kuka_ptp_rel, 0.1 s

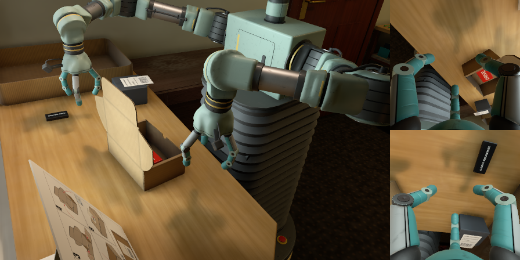R joints 106 42 -108 78 -109 104 -60, 572 -309 947, -1 1 -100, -49 -87 0, 79, tips 0 -48 147, 41 24 146, -41 24 146. L joints 112 48 -102 109 -101 99 23, 462 212 989, 0 -14 -99, 100 -9 1, 89, tips 0 53 147, 45 -26 147, -45 -26 146. Torso joints 302. Base. Camera 898 682 1482, -54 -64 -55, -79 61 6

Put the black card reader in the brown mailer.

R: PTP_REL {A1 -1.28, A2 -2.01, A3 -0.84, A4 -7.91, A5 1.16, A6 0.05, A7 -9.74}
R: GRIP(79.7)
L: GRIP(88.6)
